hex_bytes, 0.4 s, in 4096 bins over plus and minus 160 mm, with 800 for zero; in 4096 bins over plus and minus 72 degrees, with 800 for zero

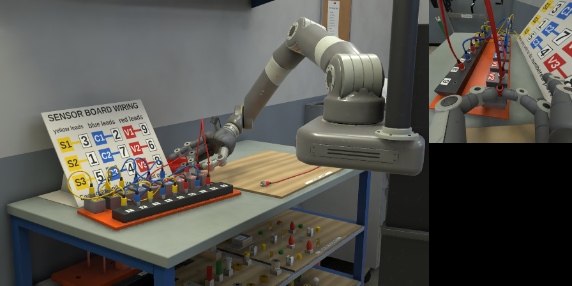R -51 439 1763, -57 50 -66, -76 0 65, 6, tips 0 -17 158, 30 95 176, 0 12 161, -30 95 176. Base. Camera 506, 0 20 98, 100 -1 0

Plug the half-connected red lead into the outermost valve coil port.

7A07FB853800800800FFF800800800800800800800800800800800800800800800
